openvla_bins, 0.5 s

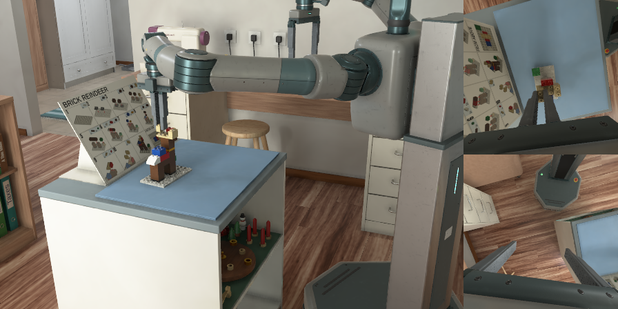R 275 -387 1964, 2 93 36, -72 26 -64, 128. L -229 -95 1651, 2 93 36, 87 16 -47, 14. Camera 685, -2 -93 -36

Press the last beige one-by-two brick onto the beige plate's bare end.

128 128 128 128 128 128 255 127 135 132 128 128 128 1
